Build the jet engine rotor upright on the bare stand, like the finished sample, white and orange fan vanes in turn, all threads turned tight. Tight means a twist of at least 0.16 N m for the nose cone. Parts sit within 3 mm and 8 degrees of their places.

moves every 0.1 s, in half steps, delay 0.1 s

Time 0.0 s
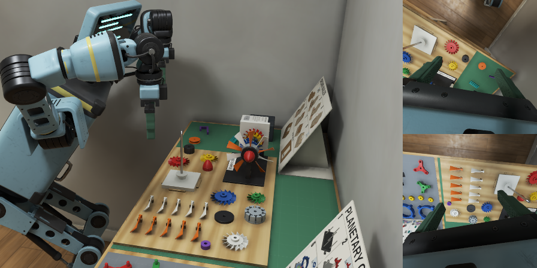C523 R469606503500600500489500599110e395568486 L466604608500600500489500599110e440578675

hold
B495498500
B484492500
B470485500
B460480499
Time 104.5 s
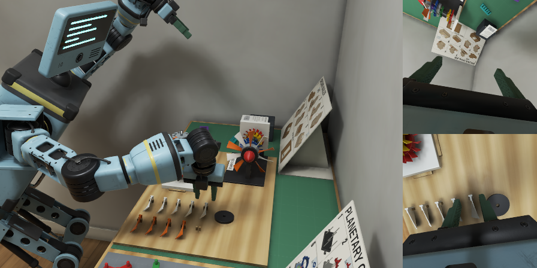C523 R507664509506594534598501480038e430628475 L489562620571570508489500599110e416572665

hold
R501500503500500500481
R502506505
R502512510
R502520514498500499500
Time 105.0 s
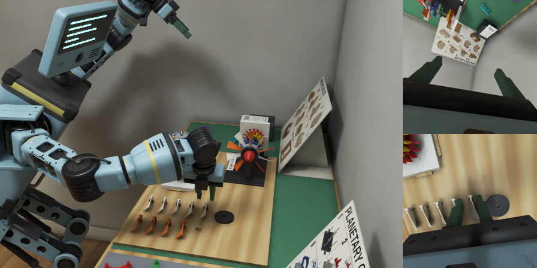C523 R507664509506594534598501480020e430628475 L489562620571570508489500599110e416572665

R503524515499498497500
R503524513
R501518507500500500500
R501510503
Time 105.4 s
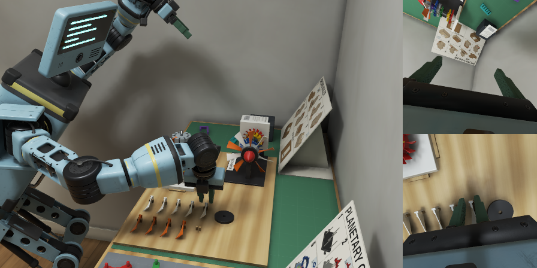C523 R507669512507594533598499481019e430631475 L489562620571570508489500599110e416572665

hold
hold
R500500500500500500481
hold
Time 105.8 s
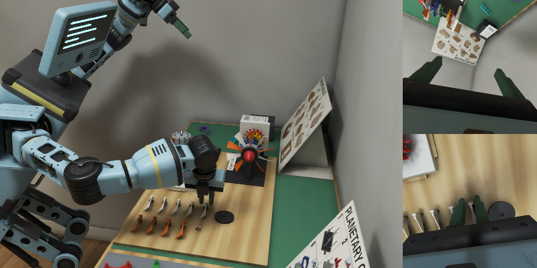C523 R508670512507594533598500480019e430631476 L489562620571570508489500599110e416572665

hold
hold
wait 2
R500484500
R499464502
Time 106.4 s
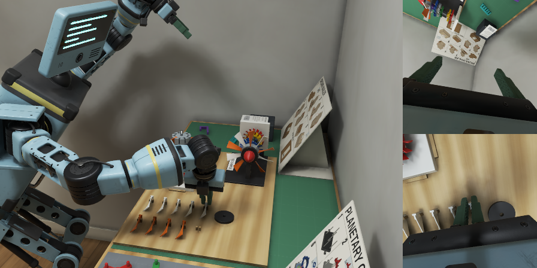C523 R508670512507594533598500480008e430631476 L489562620571570508489500599110e416572665

R493434510
R488412519
R484398528
R478400534
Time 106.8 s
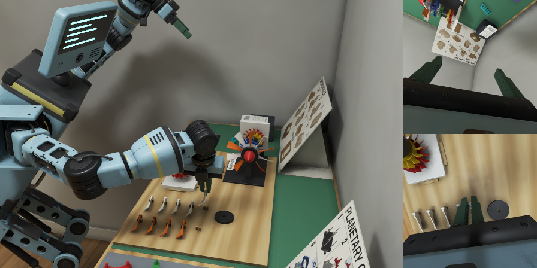C523 R506657514507594533598499480008e431626476 L489562620571570508489500599110e416572665

R472404542
R467410551
R462420561
R455430571e505466516
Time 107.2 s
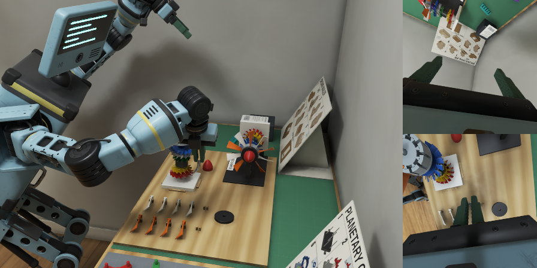C523 R501637523507594533598499480008e432618479 L489562620571570508489500599110e416572665

R451444578e506470514
R448454579e506476514
R456470568
R468490549
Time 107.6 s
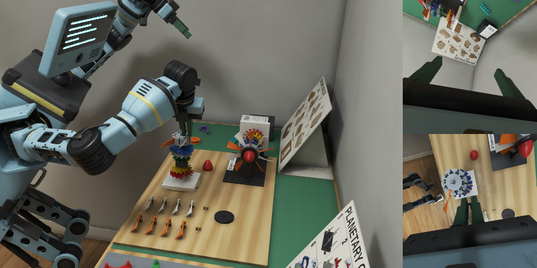C523 R491624539508594533598499480008e434612482 L489561620571570508489500599110e416571665

R484512528501500503500
R495524511
R500520500
hold
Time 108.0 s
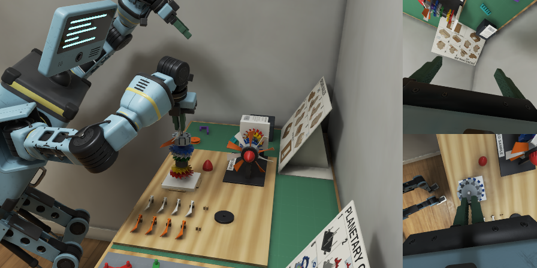C523 R486625546507594533598500480008e435613483 L489562621571570508489500599110e416571665

hold
hold
hold
R500504500501502498500
R501508503
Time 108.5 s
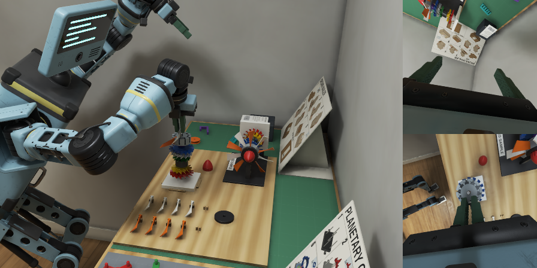C523 R486626546507594533598500480008e434613483 L489562620571570508489500599110e416571665

R501508503500502500500
R500508500
R500510500
R500510500500502500500
